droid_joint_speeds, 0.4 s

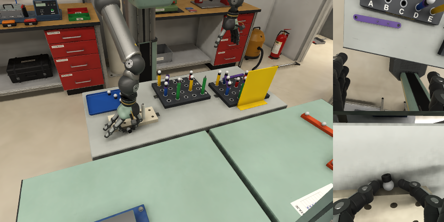R joints 81 25 -134 40 -53 26 -149, 638 -408 869, -3 -7 -100, -7 -99 7, 29, tips 0 -24 144, 23 102 129, 0 23 147, -23 98 134. L joints 118 61 -130 126 -70 2 -120, 414 318 1052, 0 0 -100, 0 -100 0, 126, tips 0 76 145, 23 -74 147, 0 -74 147, -23 -74 147. Torso joints 873. Base. Camera 1276 -611 1540, -64 40 -65, 50 87 4

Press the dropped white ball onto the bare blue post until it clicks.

[0.01, 0.01, 0.00, 0.01, -0.01, -0.01, 0.00, 0.86, 0.000, 0.015, 0.000, 0.000, 0.000, 0.000, 0.000, -0.016, 0.000, 0.000, 0.000, 0.000, 0.00, 0.00, 0.00, 0.00, 0.00, 0.00, 0.00, 0.00, 0.000, 0.000, 0.000, 0.000, 0.000, 0.000, 0.000, 0.000, 0.000, 0.000, 0.000, 0.000, 0.000, 0.000, 0.000, 0.000]
